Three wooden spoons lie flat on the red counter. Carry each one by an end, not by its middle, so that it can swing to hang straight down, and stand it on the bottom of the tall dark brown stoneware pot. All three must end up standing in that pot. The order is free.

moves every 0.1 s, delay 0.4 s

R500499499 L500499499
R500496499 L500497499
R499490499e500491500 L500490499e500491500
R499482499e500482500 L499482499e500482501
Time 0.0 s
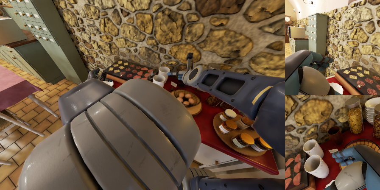C547 R544578362441543569581539545080t513490603i518589604m503590605r489590602e544521241 L446578360539550578579525444080t513510603i518411604m503411605r489410602e495523257

R499475499e499478500 L499475499e500478499
R500474499e499479499 L500474499e501480497
R500475499e499479499 L500475499e501480498
R500478499e500479500 L500479499e500479500
R500481499e501479501 L499481499e499479502
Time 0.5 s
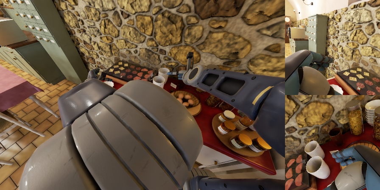C548 R544577361441543569581539544080t513490603i518589604m503590605r489590602e543522240 L446577359539550578579525444080t513510603i518411604m503411605r489410602e495525256

R499486499e502479502 L499486499e498478505
R499493499 L500493499
hold
hold
hold
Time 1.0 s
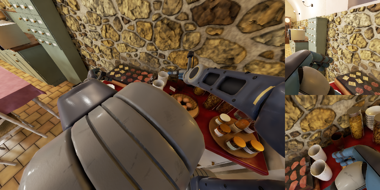C547 R547577363441543568581539545080t513490603i518589604m503590605r489590602e546522242 L448577361538550578579525445080t513510603i518411604m503411605r489410602e498525257

L499499499
hold
Li499500500m500507500r500502500
Li497500500m500525495r500521501
Li496500500m501544478r501546487
Li496500500m502543461r502550465
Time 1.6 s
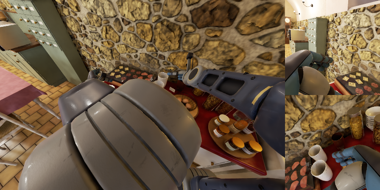C547 R544578361441543569581539545080t513490603i518589604m503590605r489590602e544521240 L446578358539550578579525444080t513510603i518411604m503411605r489410602e495524255

Lm501525464r502532455
Lm501508480
Lm500501493
Lm500501498r500500496
R501499499 L500500500t500494501i500507500r500500498
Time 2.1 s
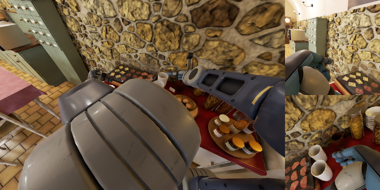C547 R544578361441543569581539545080t513490603i518589604m503590605r489590602e544521240 L446578358539550578579525444062t513510603i514411604m504460576r491462579e495524255

R505498500500501500500 L501502502499501503500t500490499i500515494
R510497501500503500500 L503506506497502506500t500488495i500515489
R516497501500504500500 L504511511494504509500t500487488i500512488
R521497500500505500500 L506515515492506511500t500489488i501509493
R527497499500507500500 L507517517492506513500t500489491i501510497
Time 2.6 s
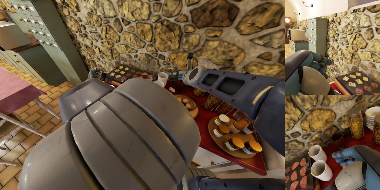C547 R545578361441543569581539544080t513490603i518589604m503590605r489590602e544521240 L446578359538550577579525444054t513507604i513416604m505464563r492466556e495524256

R533497498500509500500 L507518517491507514500t501490496i501506499
R539498496500510500500 L506519517491508515500t501492499i501505500
R543498493500511500500 L505520517491508515500t500497500i500503500
R546498490500512500500 L505520516492508515500t500499500
R548497488500512500500 L506520516492508514500
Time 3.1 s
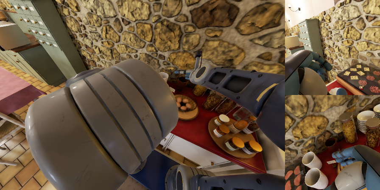C547 R556577361449543574585539536080t513490603i518589604m503590605r489590602e543521241 L449586366533566567568533434024t513488591i514437592m505464563r492466555e491522262

R548498486500512499500 L505520516492509514500t500498500
R546498483500512499500 L504520516492510514500t500499499i500503499m500500499
R545498481501512500500 L504521516492510514500t500495499i501506498m500500498r500500498
R545497479501512500500 L504520516492510514500t500499500i500502500m500499500r500500499
R543498477500512500500 L503520515493510514500i499498501m500500501r500500501
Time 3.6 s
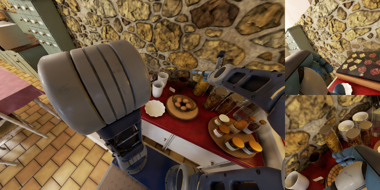C547 R581576357465543583590539518080t513490603i518589604m503590605r489590602e543521241 L452598375522584550547536419017t514482591i514441592m505464563r492466555e486521273

R540498477500512500500 L503521515493511513500i499496501r500500501
R534498478500511500500 L502521516493512513500
R529498480500509500500 L501520516493512513500i500499500
R524499482500507500500 L501520517493512512500
R519499484500506500500 L500521517494512512500
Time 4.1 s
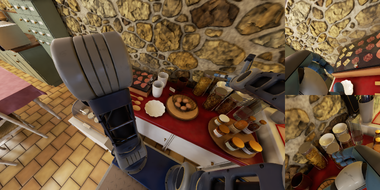C547 R606575347484543589592539497080t513490603i518589604m503590605r489590602e544521242 L453610383506594535521533408014t514480590i514443591m505464562r492466555e479521286

R514499487500504499500 L499522518494513512500
R509499491500503500500 L498522519494514511500
R504499495500502500500 L496523520495514511500
L494525521496515511500
L492530522496515510500
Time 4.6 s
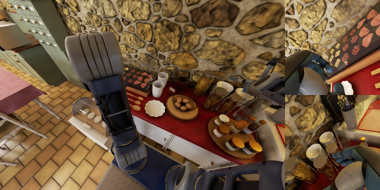C547 R620575338497543590591539484080t513490603i518589604m503590605r489590602e544521242 L453622392490597523492522403015t514480590i514441592m505464563r492466555e474525301

L491534522496514509500
L492535518497511507500
L494533513498507505500
R500499498 L497526508499504503500
L498518504500501502500
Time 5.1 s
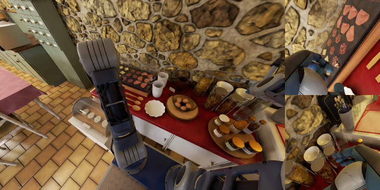C547 R621575336499543590590539482080t513490603i518589604m503590605r489590602e544521242 L450637404476595518463508408015t514480590i514441592m505464563r492466555e467533318

L499509502
hold
hold
hold
hold
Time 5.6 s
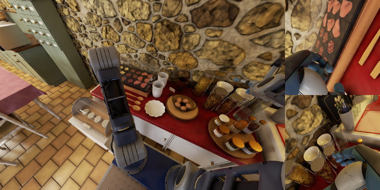C547 R622575336499543590590539482080t513490603i518589604m503590605r489590602e544521242 L448652410471594518454503411015t514480590i514441592m505464563r492466555e464543332

hold
R500499498 L500498498
hold
L500498498
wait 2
L499505502t500504500i499496500
L498513505
L497523508
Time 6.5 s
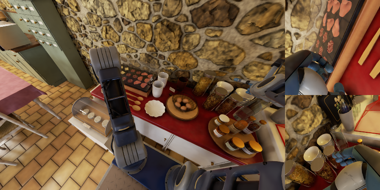C547 R622575336499543590590539482080t513490603i518589604m503590605r489590602e544521242 L448652410471594518454503411015t514480590i514441592m505464563r492466555e465544333

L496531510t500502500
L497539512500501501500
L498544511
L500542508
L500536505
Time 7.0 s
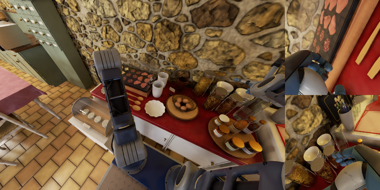C547 R622575336499543590590539482080t513490603i518589604m503590605r489590602e544521242 L447659413471594518454503411021t513484590i513437592m505464563r492466555e464548337

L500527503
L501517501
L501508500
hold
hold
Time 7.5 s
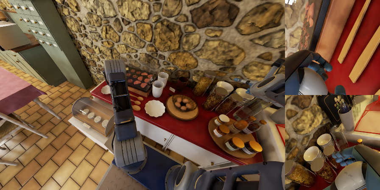C547 R622575336499543590590539482080t513490603i518589604m503590605r489590602e544521242 L447681417471594518453502412022t513485590i513437592m505464563r492466555e465565351

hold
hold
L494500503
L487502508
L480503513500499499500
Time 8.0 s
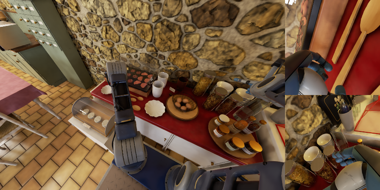C547 R622575336499543590590539482080t513490603i518589604m503590605r489590602e544521242 L447684418471594518453502412022t513485590i513437592m505464563r492466555e466569354

L477504516
L478503514501499500500
L484502510
L492500505
hold
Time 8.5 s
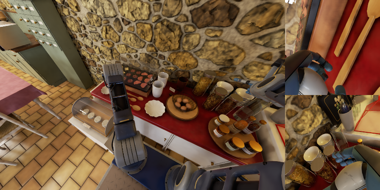C547 R622575336499543590590539482080t513490603i518589604m503590605r489590602e544521242 L441685422471594518454502411022t513485590i513437592m505464563r492466555e461572354

hold
hold
L501500499
L503501499
L504502498
L504502498
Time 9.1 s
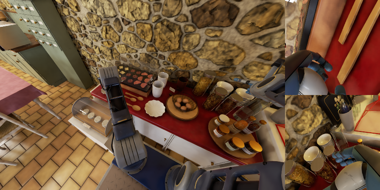C547 R622575336499543590590539482080t513490603i518589604m503590605r489590602e544521242 L435687426471594518454503411022t513485590i513437592m505464563r492466555e455576354

L503503498499499500500
L503504498
L502504499
L501504499
L500505499
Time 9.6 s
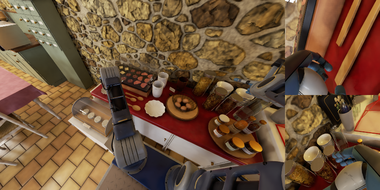C547 R622575336499543590590539482080t513490603i518589604m503590605r489590602e544521242 L437688426471594518455503411022t513485590i513437592m505464563r492466555e456577354

L500505499
L500504499
L500505499
L500499499
Li500499501
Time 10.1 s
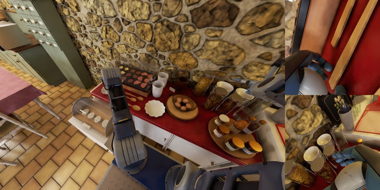C547 R622575336499543590590539482080t513490603i518589604m503590605r489590602e544521242 L437691426471594517455502411022t513485590i513437592m505464563r492466555e457579355

hold
hold
hold
hold
Lt501496500i501505500
L499501499
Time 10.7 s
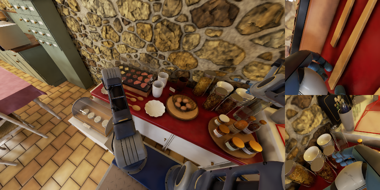C547 R622575336499543590590539482080t513490603i518589604m503590605r489590602e544521242 L437691426471594517455502411022t513485590i514437591m505464563r492466555e457579356

L499503499t501496500
L499504499t500497500i500505500
L500505498
Lt500498501i500504501
L499504498t501497501i500504501
hold
L499504497t501497501i500504501
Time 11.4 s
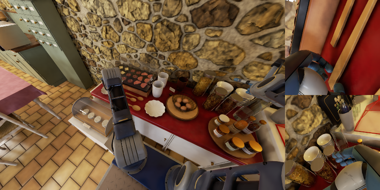C547 R622575336499543590590539482080t513490603i518589604m503590605r489590602e544521242 L437691426471594518455503411015t513480590i514442591m505464563r492466555e457579356

L499503497t501497501i500504501
Lt501497500i500504500
Lt501499500i501505500
Lt501502500
L500504498t501500500i500501500
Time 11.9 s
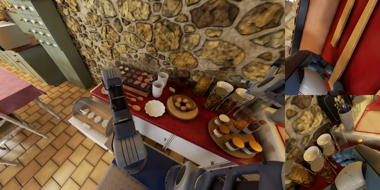C547 R622575336499543590590539482080t513490603i518589604m503590605r489590602e544521242 L437691426471594518455503411010t513477590i515445591m505464563r492466555e457579356

Lt501497499i500501499m500500498r500500499
Lt501495499i500502499m500500497r500500497
hold
L500503498m500500497
Li501504500m500500497r500500498
hold
Lm500500497r500500498
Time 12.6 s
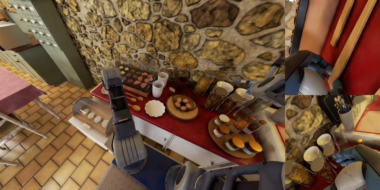C547 R622575336499543590590539482080t513490603i518589604m503590605r489590602e544521242 L437691426471594517455503411006t514475589i515448590m505464561r492466554e457579356

L500501498
L501494497501500502500m500500498r500500498
L502484497502500504500
L505469497504500507500i500504499m500499499r500499498
L508461495504500509500t500498500i500502499r500499499
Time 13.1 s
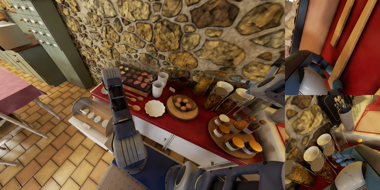C547 R622575336499543590590539482080t513490603i518589604m503590605r489590602e544521242 L437691426471594517455503411006t514475589i515448590m505464556r492466551e457579356

L513456494505500511500m500499501r500499500
L515455492506500512500m500500502r500500502
L519456490507499513500
L522458488507499514500
L525459487506499514500
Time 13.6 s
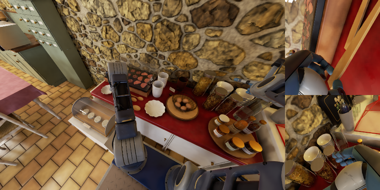C547 R622575336499543590590539482080t513490603i518589604m503590605r489590602e544521242 L440678424460589522455502411007t514475590i515448591m505463554r492465548e466570354

L525463487506500512500t500497499i500503499m500500501
L522469488505500509500i500504499
L518475490503499506500i500503499m500500499
L514480492502500505500m500500499
L512483494501500504500m501500500
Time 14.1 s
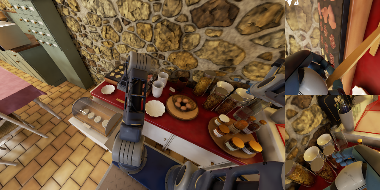C547 R622575336499543590590539482080t513490603i518589604m503590605r489590602e544521242 L450655419440574532455503411007t514475591i515448591m505463556r492465550e494555346

L512483495501500503500m500500501
L515480496501501502500
L518475498502502503500
L523468500502504503500
L529462501502506504500
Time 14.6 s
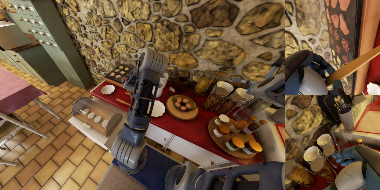C547 R622575336499543590590539482080t513490603i518589604m503590605r489590602e544521242 L459643415433566536455502411007t514475591i515449592m506463556r492465550e508548337

L532458503502507504500
L534457504503508504500
L534457504503509504500
L536459503502510503500
L538462504502510502500
